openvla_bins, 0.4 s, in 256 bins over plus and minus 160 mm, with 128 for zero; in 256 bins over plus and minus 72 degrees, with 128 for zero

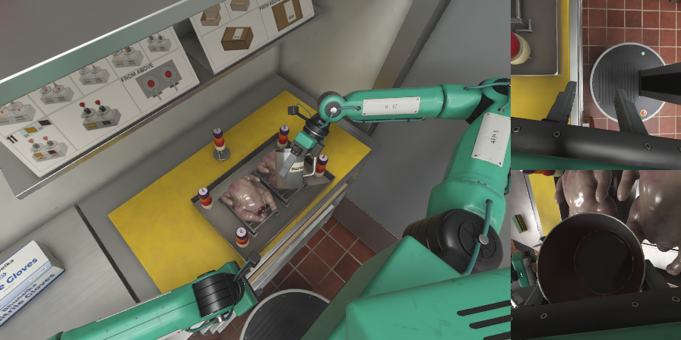R 100 -3 777, -47 78 42, 47 -18 86, 82. L -9 301 711, 36 26 90, 56 71 -43, 49. Base. Camera 856, 0 -52 -86

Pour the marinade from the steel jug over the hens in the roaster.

126 125 130 108 130 128 169 128 128 128 128 128 128 114 128 128 128
